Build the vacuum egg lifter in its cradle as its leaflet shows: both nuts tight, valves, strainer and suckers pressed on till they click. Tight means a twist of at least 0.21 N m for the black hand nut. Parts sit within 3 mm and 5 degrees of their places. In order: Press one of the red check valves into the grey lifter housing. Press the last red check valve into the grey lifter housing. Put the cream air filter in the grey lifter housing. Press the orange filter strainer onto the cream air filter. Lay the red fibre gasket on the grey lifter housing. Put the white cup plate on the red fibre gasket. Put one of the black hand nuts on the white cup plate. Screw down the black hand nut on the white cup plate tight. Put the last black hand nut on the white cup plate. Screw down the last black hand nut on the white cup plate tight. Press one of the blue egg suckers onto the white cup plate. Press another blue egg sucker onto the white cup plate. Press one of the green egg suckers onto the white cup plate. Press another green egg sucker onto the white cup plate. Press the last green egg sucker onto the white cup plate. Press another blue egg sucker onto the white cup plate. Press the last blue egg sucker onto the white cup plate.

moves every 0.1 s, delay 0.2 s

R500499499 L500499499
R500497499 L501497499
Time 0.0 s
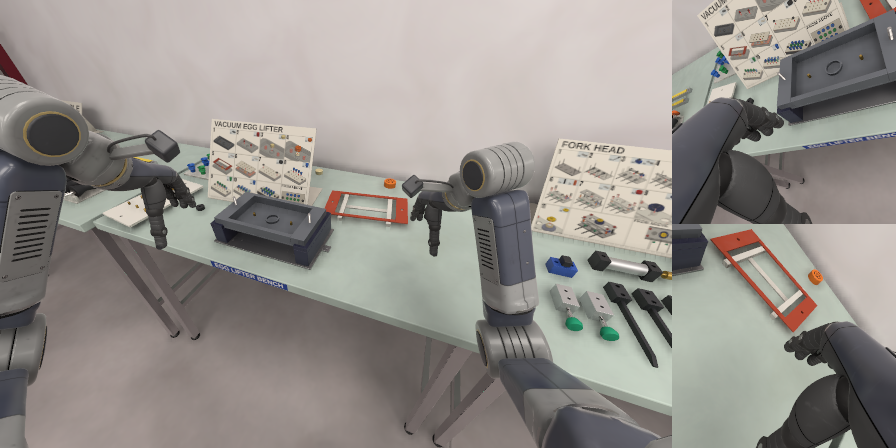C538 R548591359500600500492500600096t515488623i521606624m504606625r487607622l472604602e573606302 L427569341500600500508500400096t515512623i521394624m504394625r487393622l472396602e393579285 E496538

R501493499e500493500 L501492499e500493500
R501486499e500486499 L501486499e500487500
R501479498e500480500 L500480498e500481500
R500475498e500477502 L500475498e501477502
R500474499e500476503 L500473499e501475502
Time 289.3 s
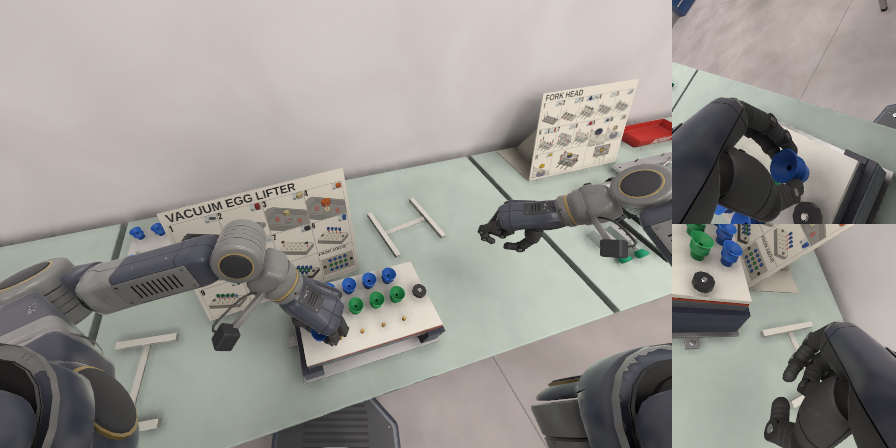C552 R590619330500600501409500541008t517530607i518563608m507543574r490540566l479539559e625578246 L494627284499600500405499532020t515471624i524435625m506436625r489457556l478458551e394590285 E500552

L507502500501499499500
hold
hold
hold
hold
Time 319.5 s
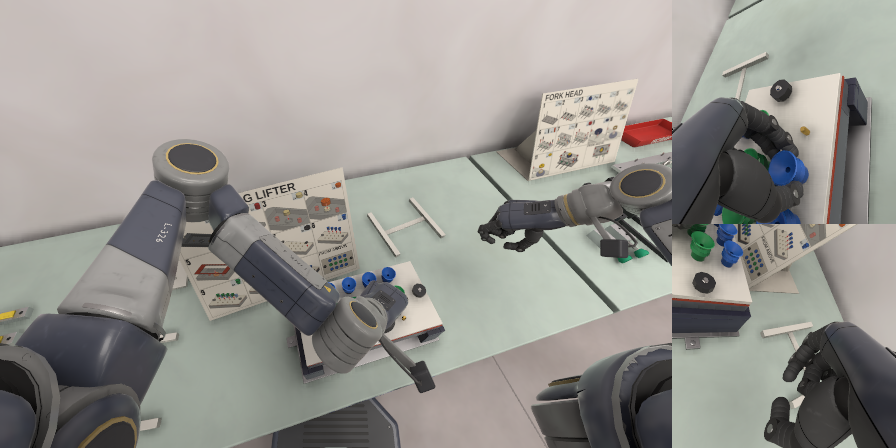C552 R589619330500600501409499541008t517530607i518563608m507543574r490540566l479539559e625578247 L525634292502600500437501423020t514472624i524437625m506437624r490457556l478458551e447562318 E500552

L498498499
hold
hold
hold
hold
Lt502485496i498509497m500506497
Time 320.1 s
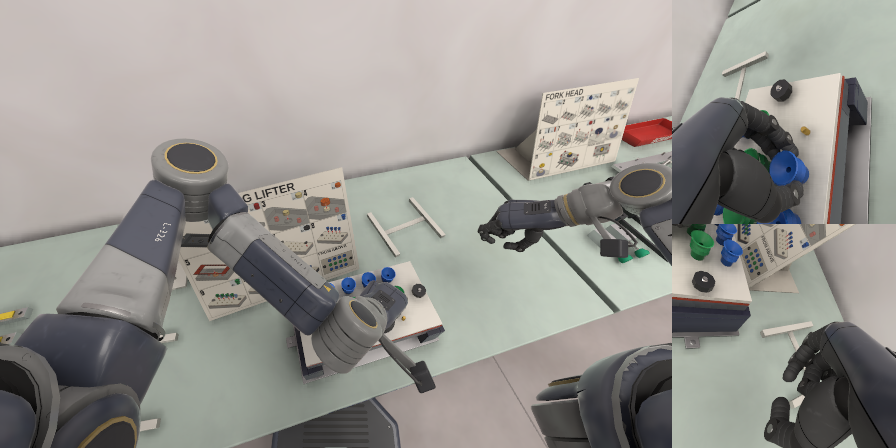C552 R589619330500600501409499541008t517530607i518563608m507543574r490540566l479539559e624578246 L525634292502600500437501422020t514472624i524437625m506437625r490457556l478458551e447562318 E500552

Lt501495499i499503499m500502499
Lt500501500i500499500m500499500
Lt500502500i500498500m500498500
L499499499t500503500i500497500m500497500
Lt500504500i500496500m500496500
Lt500507500i500491499m500492500r500502504l501502503
Lt501505500i500493499l500501503
Li500496500r500502507l500501504
Lr500500504
L498497499r500500502
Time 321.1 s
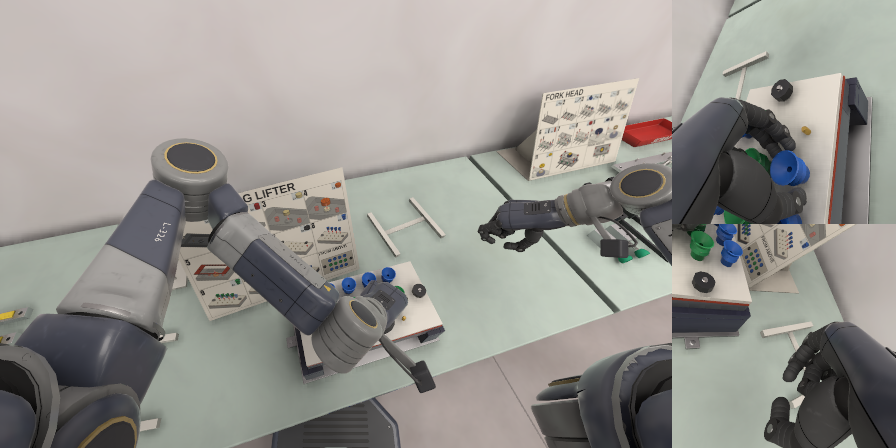C552 R589619330500600501409499541008t517530607i518563608m507543574r490540566l479539559e624578246 L525634292502600500437501422038t514480624i524427625m506427625r490459559l478459553e447562318 E500552

L496487501r500500502l501502503
L491477504t500501500i500498500m500498501
L477473512500498500500r500500502l501501503e468476498
L464473520500496500500t500501500r500500502e451474493
L458474523500493500500e444474488
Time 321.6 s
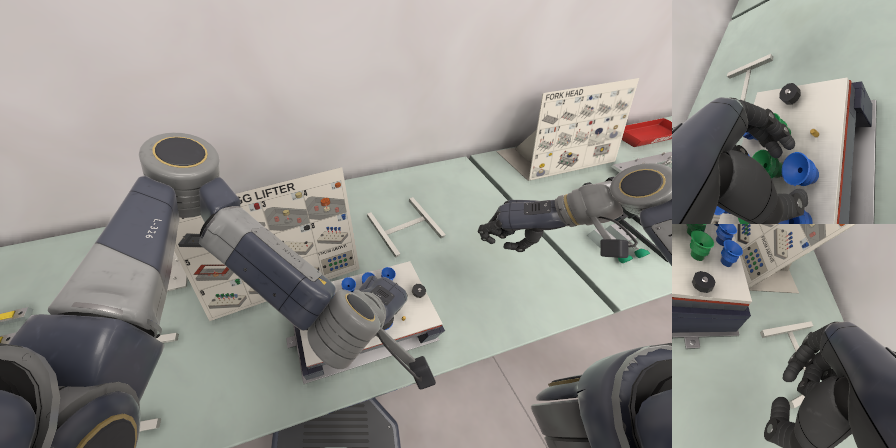C552 R589619330500600501409499541008t517530607i518563608m507543574r490540566l479539559e624578246 L523629293502600500437501422040t515481624i524426625m506426625r490459564l479461558e444559318 E500552

L457475524500490500500e446476482
L458474525500489500500e445476477
L458475525500489500500e448477470
L458476525500489501500
L457477524500489501500e452495464
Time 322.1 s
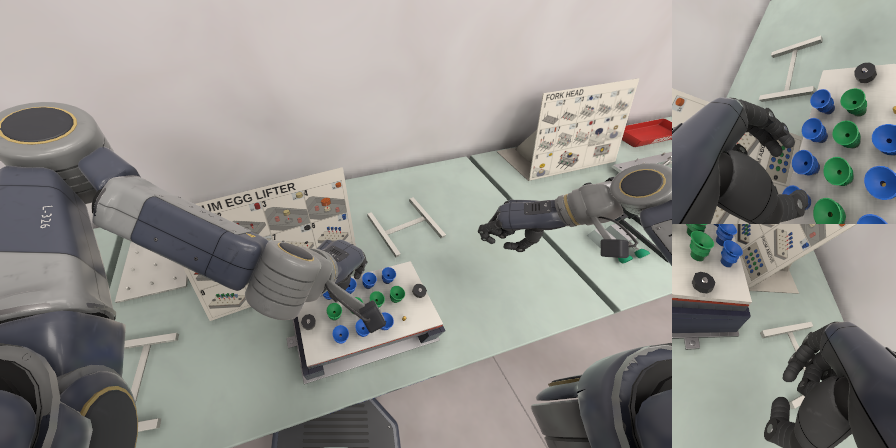C552 R589619330500600501409499541008t517530607i518563608m507543574r490540566l479539559e625578246 L502614305502600500449501414042t515482624i524424625m506424626r490459566l479461559e415545310 E500552

L457477525500489500500e453508463
L456479525500489500500e458519464
L455480526500489500500e467515464
L454482526500489500500e473505463
L454483525500489501500e478498465
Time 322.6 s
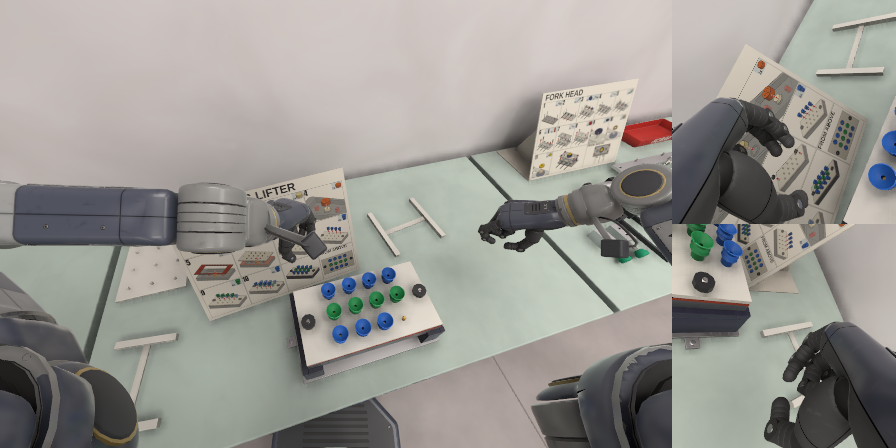C552 R590619330500600501409499541008t517530607i518563608m507543574r490540566l479539559e625578246 L479602319502600500468501405042t515482624i524424625m506424626r490459566l479461559e390544290 E500552

L455483524500489501500e483497469
L454485524500489500500e487499472
L453487525500489500500e489500475
L452490524500489501500e491501479
L451492524500489501500e493503483
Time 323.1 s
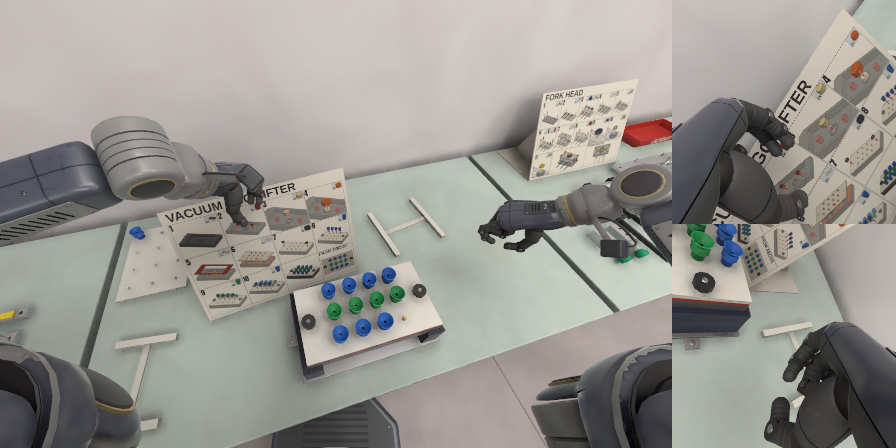C552 R590619330500600501409499541008t517530607i518563608m507543574r490540566l479539559e625578246 L454593333501600500488500401042t515482624i524424625m506424626r490459566l479461559e379545271 E500552

L451494523501489501500e495503486
L450497522501489500500e497503489
L450500521500489500500e497505492
L450503521500489500500e498505495
L450507520501489501500e499504497
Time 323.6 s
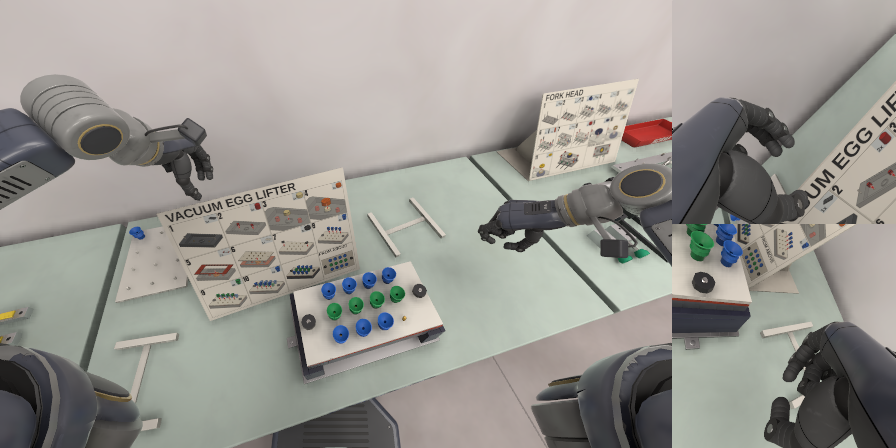C552 R590619330500600501409500541008t517530607i518563608m507543574r490540566l479539559e625578246 L427589347501600500509500400042t515482624i524424625m506424626r490459566l479461559e376546261 E500552

L450510518501489501500
L451514517500489501500
L451518515500489501500e500510504
L453522513501489500500e500510503
L454525512501489500500
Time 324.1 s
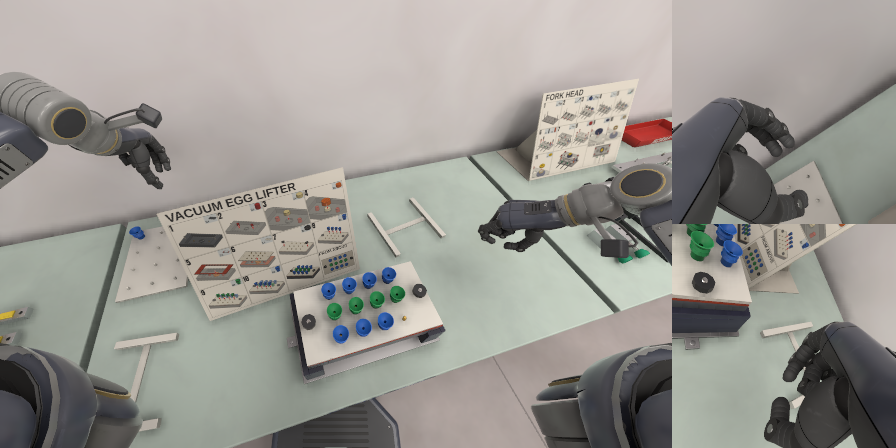C552 R590619330500600501409500541008t517530607i518563608m507543574r490540566l479539559e625578246 L400594357501600500529500404042t515482624i524424625m506424626r490459566l479461559e375551260 E500552

L456528510500489501500
L457531508500489501500
L459535506501489501500e502518506
L462538505501489501500e503517507
L465540503501489501500e504518509
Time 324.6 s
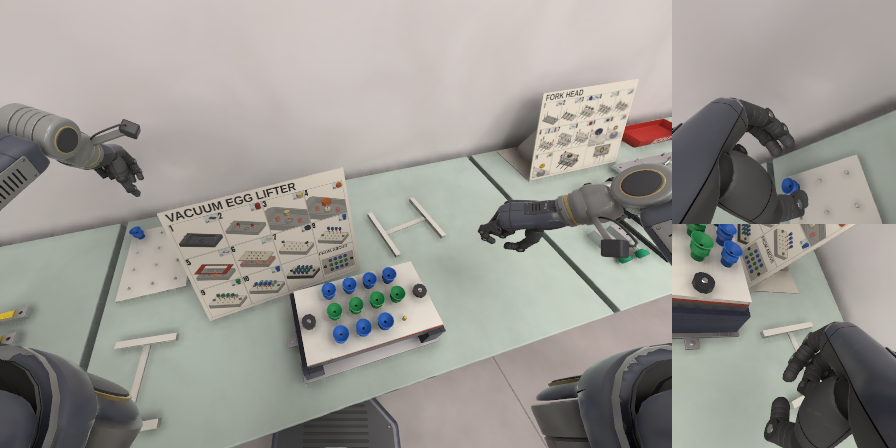C552 R590619330500600501409500541008t517530607i518563608m507543574r490540566l479539559e625578246 L374608364500600500548499412042t515482624i524424625m506424626r490459566l479461559e375558262 E500552

L466541501501489500500e505520510
L468542500501492500500e506522510
L470544499500495501500e508524510
L473543498e508522511
L478538497
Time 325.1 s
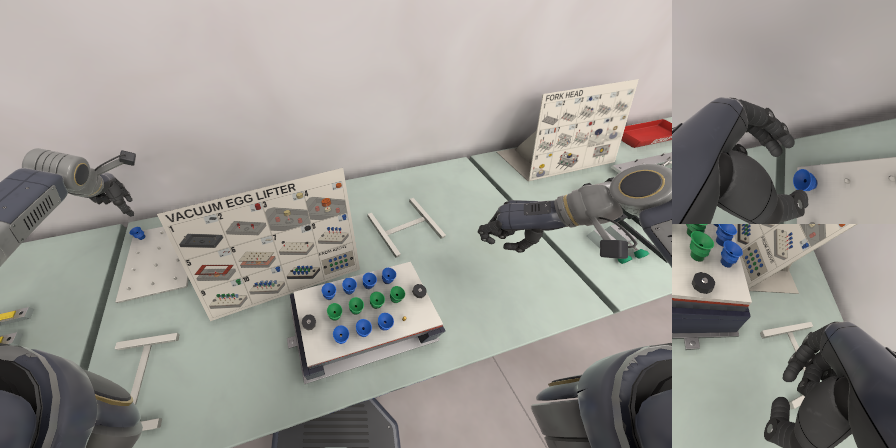C552 R590619330500600501409500541008t517530607i518563608m507543574r490540566l479539559e625578246 L355631365500600500564500423042t515482624i524424625m506424626r490459566l479461559e377569266 E500552

L487522498
L496506499
hold
L502499499
L501501499
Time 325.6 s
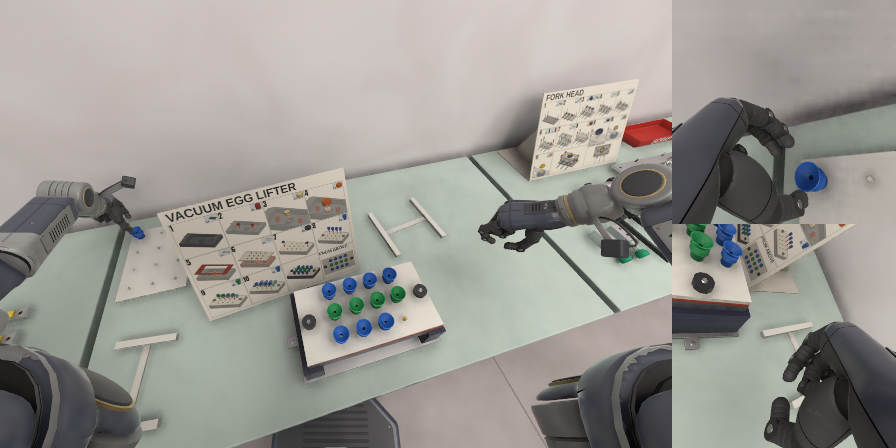C552 R590619329500600501409500541008t517530607i518563608m507543574r490540566l479539559e625578246 L345646364500600500565500424042t515482624i524424625m506424626r490459566l479461559e380577269 E500552

L501510499501499500500
L501520499
L501525499
L501522499t500496500i500505500m500505500
L500514499t500488500i500512500m500513500
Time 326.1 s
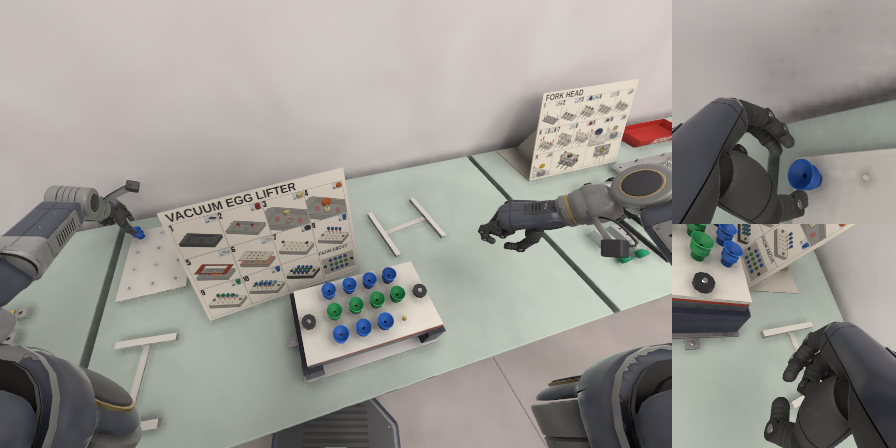C552 R590619330500600501409500541008t517530607i518563608m507543574r490540566l479539559e625578246 L345651365500600501566501425042t515482624i524424625m506424626r490459566l479461559e381580270 E500552

L500506499i500512500m500513500
L501501499500500500500t500490500i499508500m500506499
Lt500502500i499506500
Lt501494498i499503499m500505498
Lt501487496i499506497m500509497r500500497l500500498
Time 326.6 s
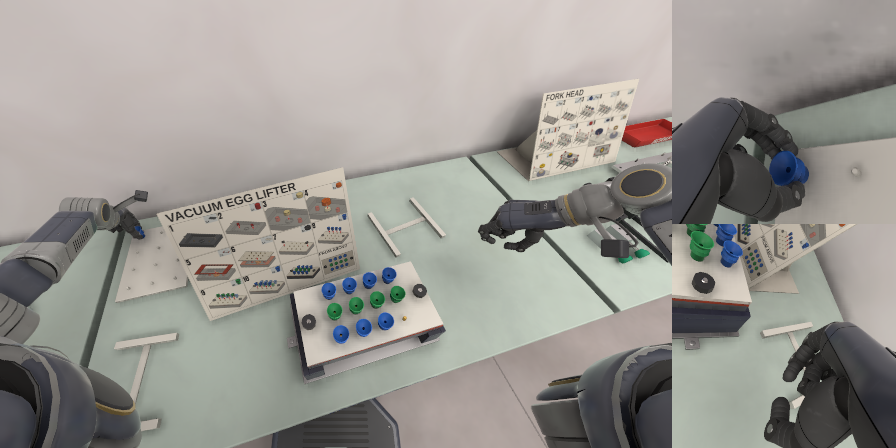C552 R590619330500600501409500541008t517530607i518563608m507543574r490540566l479539559e625578246 L345658365500600501566501425023t515473625i524435626m506435626r490459566l479461559e383583272 E500552

Lt502484496i499505498m500507498l501500497
Lt501485496i499506498m499507498r500500497
Lr500500497l501499497
L501499498
Lr499500497l500500498
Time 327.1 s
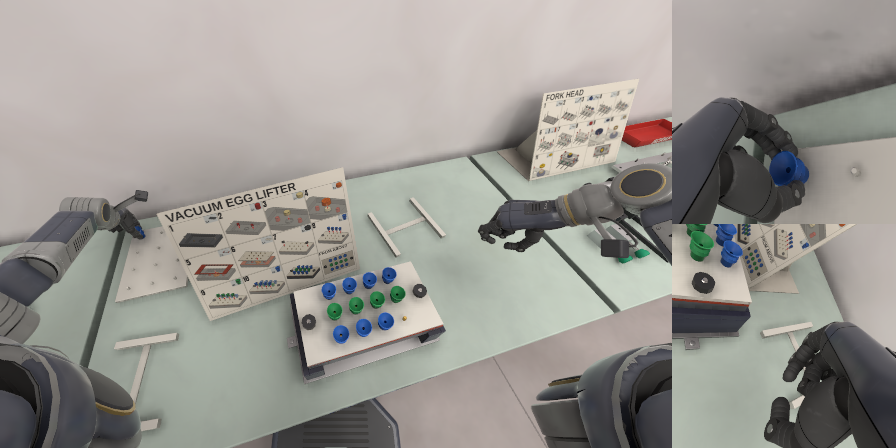C552 R590619330500600501409500541008t517530607i518563608m507543574r490540566l479539559e625578246 L345658365500600500566500425021t515472624i524436625m506436625r490459563l479461557e383583272 E500552

Lr499500497l500500498
hold
Lt500487496r500499497l500499498
L503490498
L508476496e491485491
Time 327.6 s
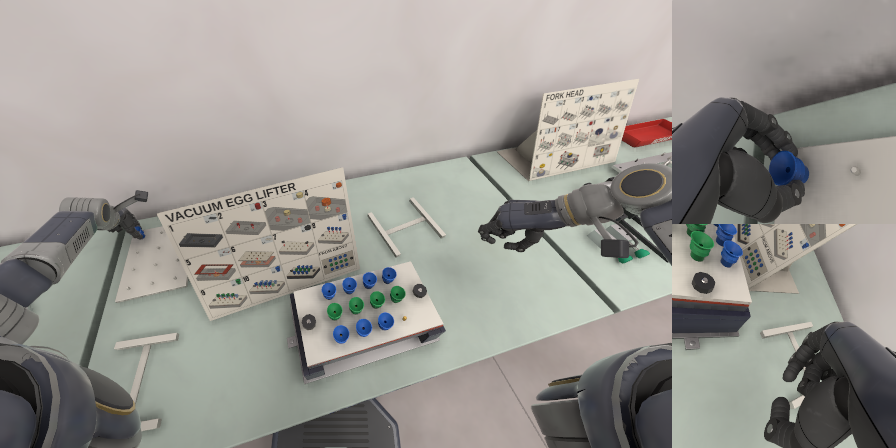C552 R590619330500600501409500541008t517530607i518563608m507543574r490540566l479539559e625578246 L345658364500600500566501425021t515472624i524436625m506436626r490460559l479460553e383583271 E500552

L516462493500501500500t500486496i499507498m500508497r500499499l500499499e487478484
L523455489500504500500e486478478
L527453488500507500500t500484496i499508498m500509497r500499499e487478478
L529453488499509499500t500482495i499509498m500510496r500499499e490478480
L531454488499510499500t500481495e492478483
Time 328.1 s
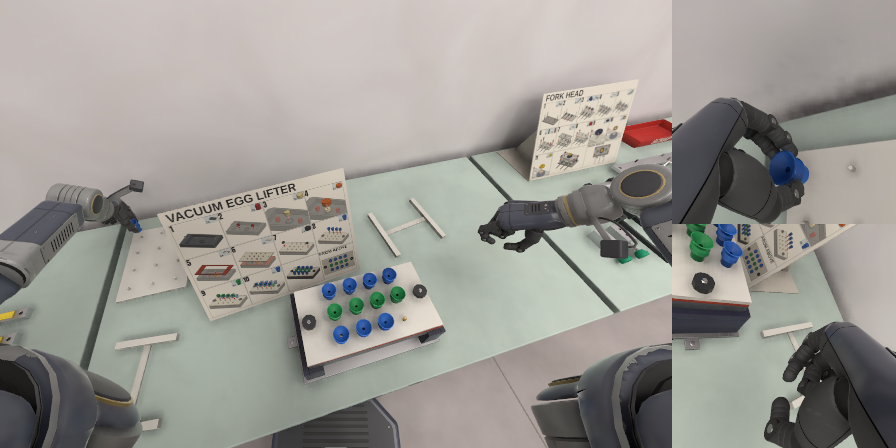C552 R590619329500600501409500541008t517530607i518563608m507543574r490540566l479539559e625578246 L352644362499600501564501423020t515472624i524436625m506436626r490458556l478459551e378576264 E500552

L532455488500511500500t501481494i499509497e493477483
L534457487500511499500e494477483
L535457486500511499500
L537459485499511499500
L539461485499511500500
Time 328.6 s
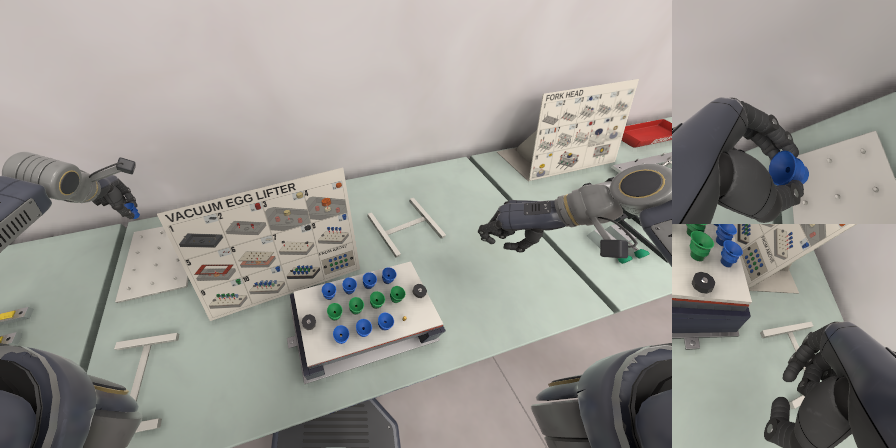C552 R590619330500600501409500541008t517530607i518563608m507543574r490540566l479539559e625578246 L368619356499600501549501413020t514472624i524437625m506436626r490457556l478459551e374563253 E500552

L540464484500511500500e500481493
L542465484500510499500e500482494
L544467483500510499500e501483497
L545471482500511499500e501485497
L546475482500511499500e502485500
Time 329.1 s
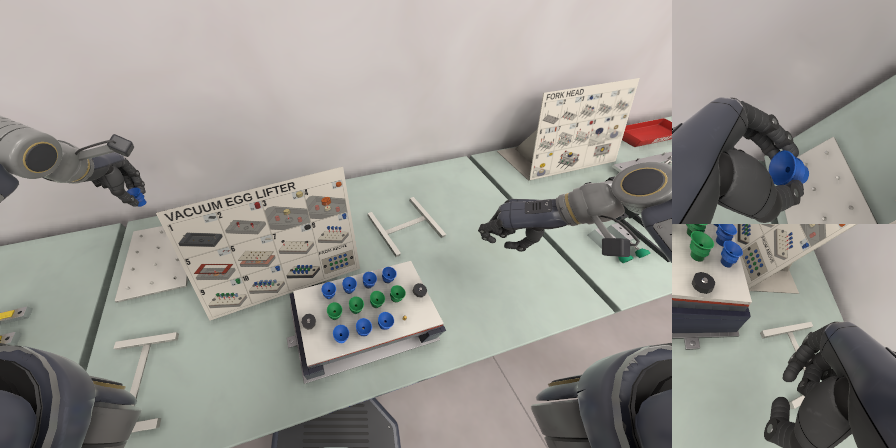C552 R590619330500600501409500541008t517530607i518563608m507543574r490540566l479539559e625578246 L390599348499600501531501405020t514472624i524437625m506436626r490457556l478459551e373553247 E500552

L548477482499511499500e502486504
L550480481499511499500e502488507
L550484481500511500500e503488510
L551489480500510500500e503489513
L552493480500510499500e503499521
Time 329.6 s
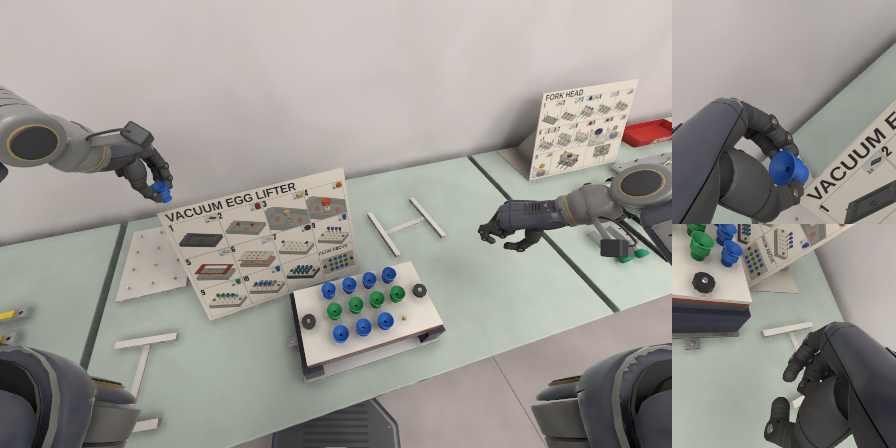C552 R590619330500600501409500541008t517530607i518563608m507543574r490540566l479539559e625578246 L415587339499600500511500401020t514471624i524437625m506436626r490457556l478459551e374545247 E500552

L551496480500511499500e503507527
L551500480499511499500e505505532
L551504480499510500500e508508540
L551506480500510500500e513507544
L551509480500511499500e517513547
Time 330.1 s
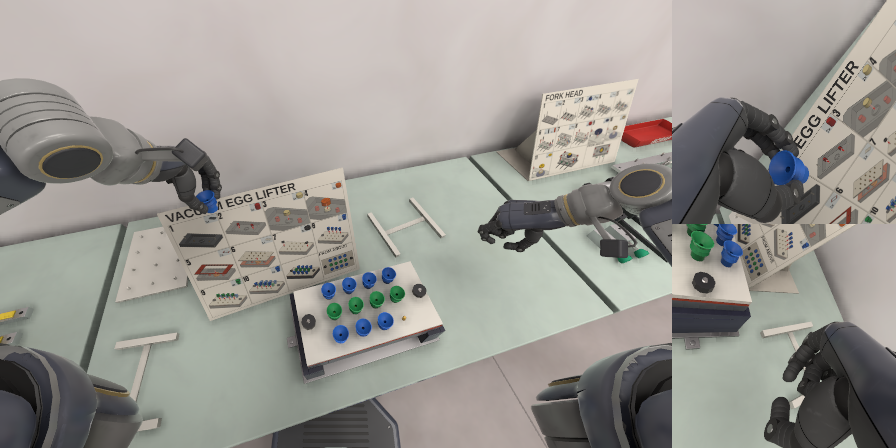C552 R590619330500600501409500541008t517530607i518563608m507543574r490540566l479539559e625578246 L443584328500600500492500400020t514471624i524437625m506436626r490457556l478459551e375544259 E500552

L550512479500511500500e522507548
L549515480500510500500t501484496i498507498
L549517481500510500500t501487496m500508497
L548519480500510499500i498506498
L547521480500510499500t501486496e542500541
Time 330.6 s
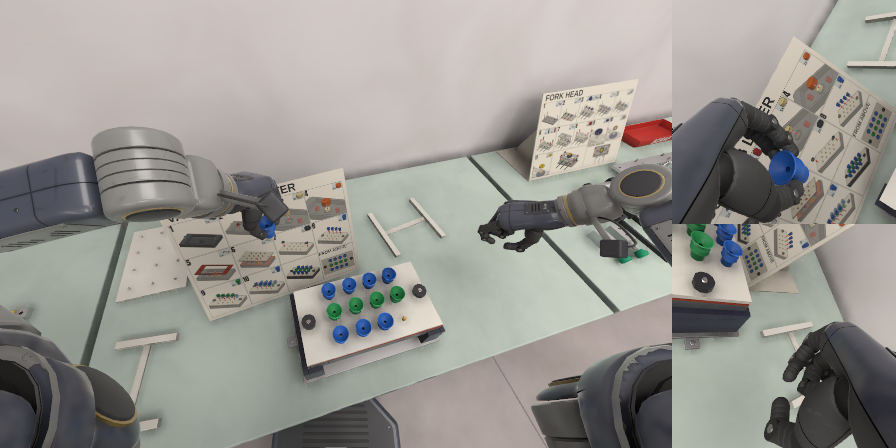C552 R590619330500600501409500541008t517530607i518563608m507543574r490540566l479539559e625578246 L471590318499600501472500404020t514472624i524437625m506436626r490457556l478459551e386547285 E500552

L546523481500511500500t501484496i499508498m500509497e545501538
L545524482500511500500t501486496i499507498m500508497e548505534
L545525482500510499500t501484496i499508498m500509497e551509529
L544527482500510499500t501482494i498509497m500510496
L543528482500510500500t501481494
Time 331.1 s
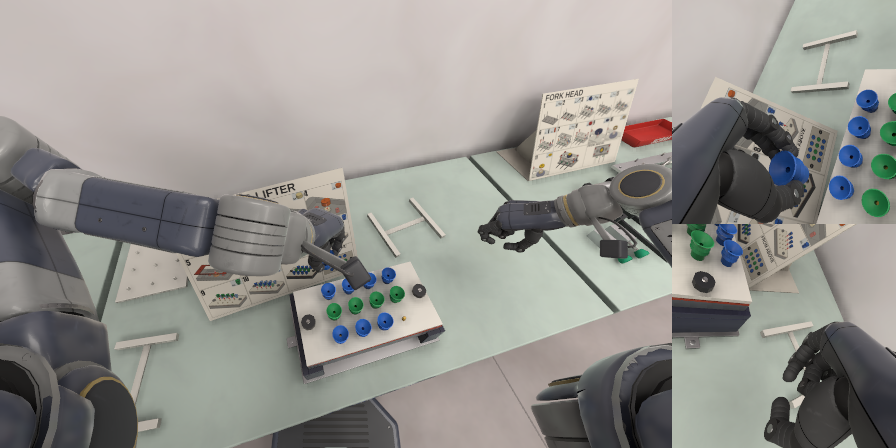C552 R589619330500600501409500541008t517530607i518563608m507543574r490540566l479539559e625578246 L497602309499600500454500411020t514472624i524437625m506436626r490457556l478459551e409547307 E500552

L542529482500510500500
L541530482500509499500e549520509
Re500500500 L541531483500505499500e549519506
L539529484500502499500e547521502
L535527485e543519498
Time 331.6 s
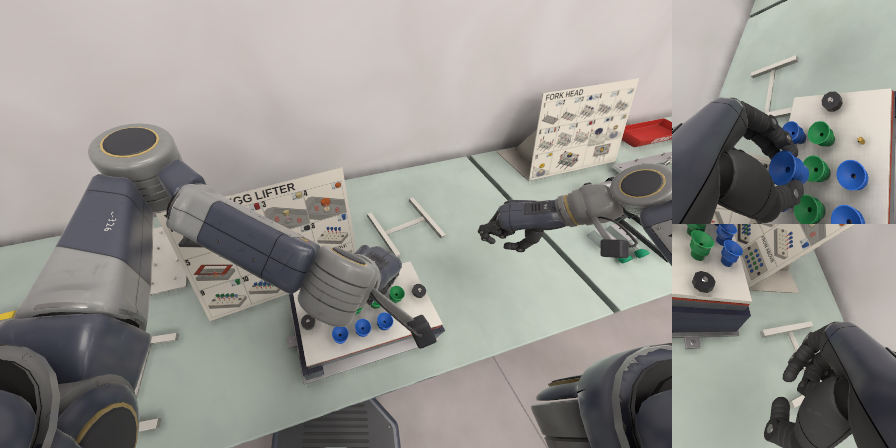C552 R589619330500600501409500541008t517530607i518563608m507543574r490540566l479539559e624578246 L521618300499600500439499421020t514472624i524437625m506437626r490457556l478459551e437556317 E500552

L524520489e529515497
L510509495
Lt501484496i499508498m500509497
Lt500487497i499506498m500508497
hold
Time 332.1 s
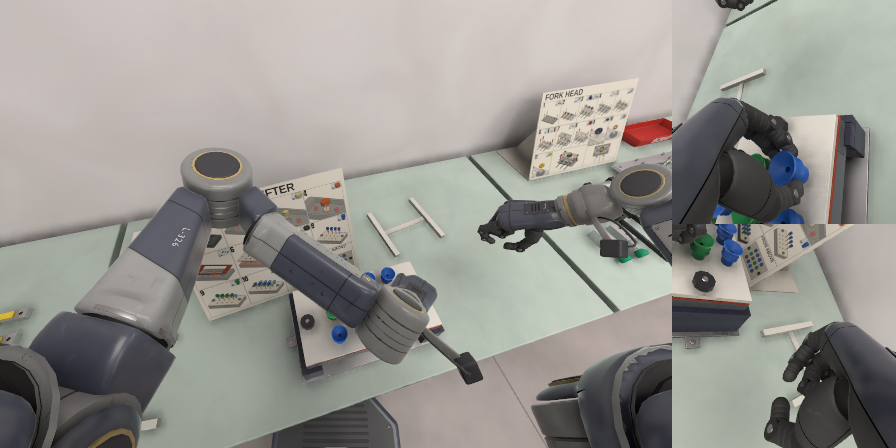C552 R589619330500600501409499541008t517530607i518563608m507543574r490540566l479539559e624578246 L537630294499600500437499422020t514472624i524437625m506437626r490457556l478459551e456565317 E500552

hold
L499498501502500500500
L498497503503500500500
hold
L498501500501500500500
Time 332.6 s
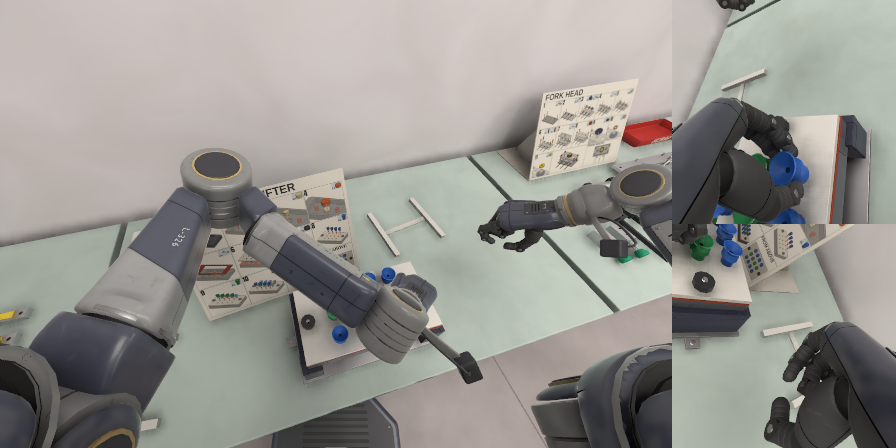C552 R589619330500600501409499541008t517530607i518563608m507543574r490540566l479539559e624578246 L537630294500600501437501422020t514472624i524437625m506437626r490457556l478459551e456565317 E500552

L498504499
L499507499
L499508499
L499508499
L499508499
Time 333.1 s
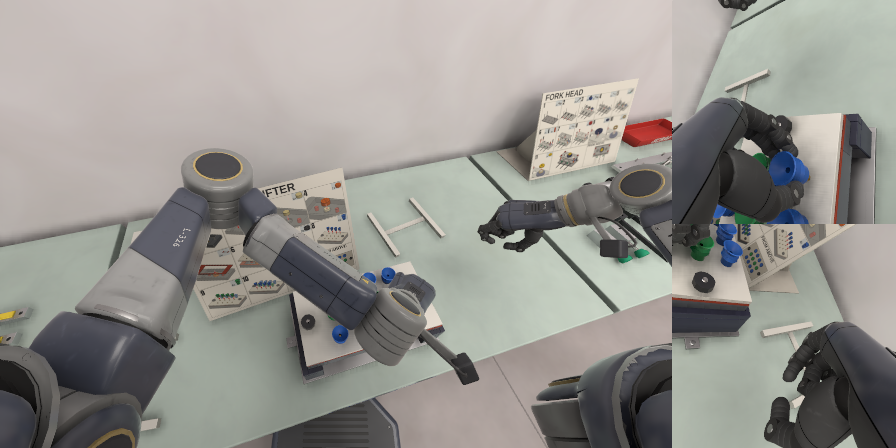C552 R589619330500600501409499541008t517530607i518563608m507543574r490540566l479539559e624578246 L537631295500600503437502422020t514472624i524437625m506437626r490457556l478459551e456566317 E500552

L499508499
L499505499
Lt501483495
Lt502482494i499507498m500508496
Lt502480493i499508498m500509496
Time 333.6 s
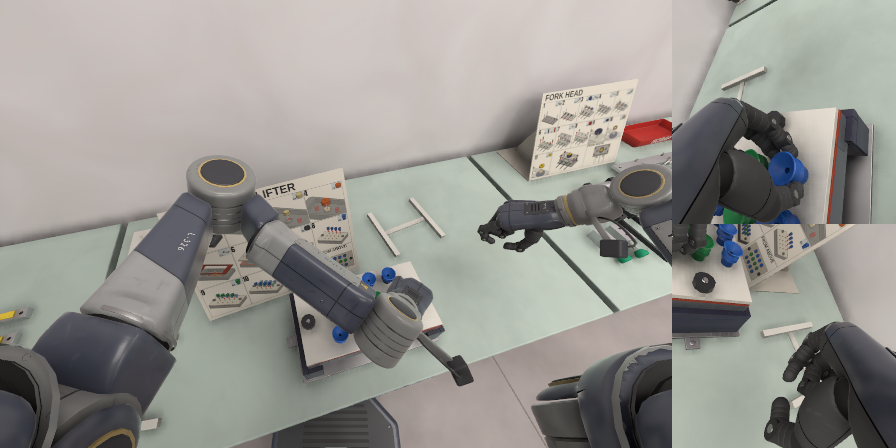C552 R589619330500600501409500541008t517530607i518563608m507543574r490540566l479539559e625578246 L537634295500600503437502422020t514473624i524438625m506437625r490457556l478459551e456568317 E500552

Lt502480494
L499500500
L499498500e500495501
L499498499
hold
Lt502483495i498506498m500508497
